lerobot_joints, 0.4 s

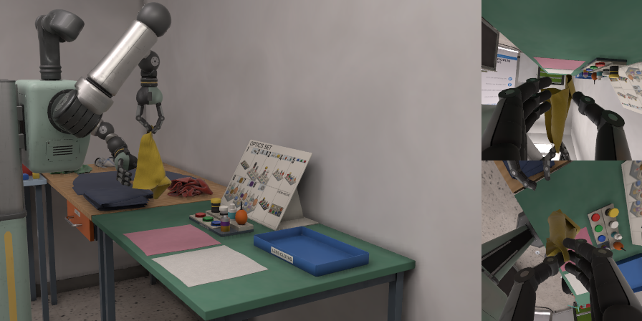R joints 141 9 -104 110 -65 45 -145, 390 32 350, 0 1 -100, 94 -35 0, 0, tips 0 -2 140, 23 11 147, 0 14 149, -23 11 146. L joints 96 85 -123 118 -26 42 -48, 390 207 141, 0 -91 -42, 100 0 1, 34, tips 0 27 145, 23 -25 147, 0 -25 146, -23 -25 147. Torso joints 717. Base. Camera -323 -1808 566, 50 85 -17, 86 -51 0
{"right_j1.pos": 141.2, "right_j2.pos": 9.0, "right_j3.pos": -104.2, "right_j4.pos": 109.7, "right_j5.pos": -64.8, "right_j6.pos": 45.1, "right_j7.pos": -144.8, "right_grip.pos": 0, "right_thumb_x.pos": 0.0, "right_thumb_y.pos": -1.6, "right_thumb_z.pos": 140.5, "right_index_x.pos": 23.0, "right_index_y.pos": 11.2, "right_index_z.pos": 147.0, "right_middle_x.pos": 0.0, "right_middle_y.pos": 13.5, "right_middle_z.pos": 149.2, "right_ring_x.pos": -23.0, "right_ring_y.pos": 11.1, "right_ring_z.pos": 146.3, "left_j1.pos": 96.2, "left_j2.pos": 84.6, "left_j3.pos": -123.4, "left_j4.pos": 118.4, "left_j5.pos": -26.3, "left_j6.pos": 42.0, "left_j7.pos": -47.8, "left_grip.pos": 27, "left_thumb_x.pos": 0.0, "left_thumb_y.pos": 26.7, "left_thumb_z.pos": 145.2, "left_index_x.pos": 23.0, "left_index_y.pos": -24.7, "left_index_z.pos": 146.6, "left_middle_x.pos": 0.0, "left_middle_y.pos": -24.5, "left_middle_z.pos": 146.5, "left_ring_x.pos": -23.0, "left_ring_y.pos": -24.7, "left_ring_z.pos": 146.5, "t1.pos": 717.0, "forward.pos": 0.0, "left.pos": 0.0, "turn_left.pos": 0.0}

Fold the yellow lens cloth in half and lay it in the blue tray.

{"right_j1.pos": 140.4, "right_j2.pos": 9.2, "right_j3.pos": -103.2, "right_j4.pos": 109.7, "right_j5.pos": -66.4, "right_j6.pos": 44.9, "right_j7.pos": -136.8, "right_grip.pos": 0, "right_thumb_x.pos": 0.0, "right_thumb_y.pos": 1.8, "right_thumb_z.pos": 138.8, "right_index_x.pos": 23.0, "right_index_y.pos": 11.1, "right_index_z.pos": 147.0, "right_middle_x.pos": 0.0, "right_middle_y.pos": 2.2, "right_middle_z.pos": 144.9, "right_ring_x.pos": -23.0, "right_ring_y.pos": 10.5, "right_ring_z.pos": 146.6, "left_j1.pos": 96.2, "left_j2.pos": 84.6, "left_j3.pos": -123.4, "left_j4.pos": 118.4, "left_j5.pos": -26.3, "left_j6.pos": 42.0, "left_j7.pos": -47.8, "left_grip.pos": 27, "left_thumb_x.pos": 0.0, "left_thumb_y.pos": 27.1, "left_thumb_z.pos": 145.0, "left_index_x.pos": 23.0, "left_index_y.pos": -24.8, "left_index_z.pos": 146.6, "left_middle_x.pos": 0.0, "left_middle_y.pos": -25.2, "left_middle_z.pos": 146.4, "left_ring_x.pos": -23.0, "left_ring_y.pos": -24.7, "left_ring_z.pos": 146.4, "t1.pos": 717.0, "forward.pos": 0.0, "left.pos": 0.0, "turn_left.pos": 0.0}
